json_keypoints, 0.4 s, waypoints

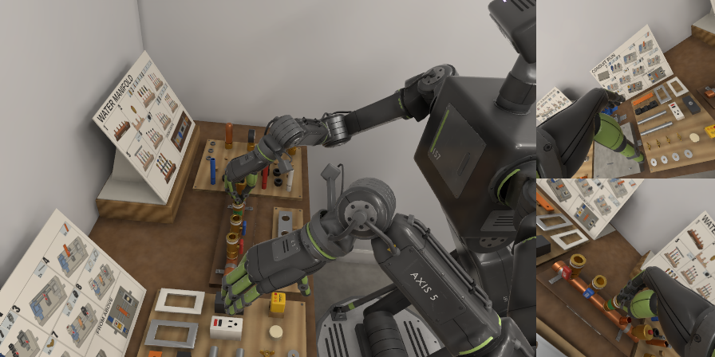R 542 -108 934, 1 0 -100, 100 7 1, 0, tips 15 43 124, 23 50 125, 6 49 125, -10 40 60, -21 40 55. L 515 300 1114, 0 0 -100, -100 0 0, 96, tips 15 12 123, 21 -106 124, 4 -106 125, -13 -107 122, -28 -104 102. Base. Camera 584 650 1635, -11 -76 -64, -99 8 8
{"right": {"points": [540.7, -108.2, 1054.1, 532.1, -108.7, 934.0, 552.1, -107.4, 934.2], "thumb": [14.9, 43.0, 123.7], "index": [23.3, 50.1, 125.1], "middle": [6.2, 49.4, 124.7], "ring": [-9.7, 40.2, 60.4], "little": [-20.9, 40.2, 54.6]}, "left": {"points": [514.4, 299.8, 1234.2, 456.6, 299.7, 1114.1, 572.6, 299.7, 1114.3], "thumb": [15.0, 12.0, 123.1], "index": [21.1, -105.6, 124.2], "middle": [4.0, -106.2, 125.3], "ring": [-12.6, -106.9, 121.5], "little": [-28.1, -104.4, 102.2]}, "base": [0.0, 0.0, 0.000]}

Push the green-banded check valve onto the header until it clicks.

{"right": {"points": [546.7, -110.0, 1060.6, 536.2, -111.9, 940.7, 556.1, -110.6, 940.6], "thumb": [16.9, 58.5, 117.6], "index": [21.2, 43.8, 122.4], "middle": [5.3, 42.4, 120.7], "ring": [-9.7, 41.2, 57.6], "little": [-21.4, 41.4, 51.7]}, "left": {"points": [520.8, 299.2, 1231.7, 462.7, 299.2, 1111.8, 578.7, 299.2, 1111.6]}, "base": [0.1, 0.0, 0.000]}
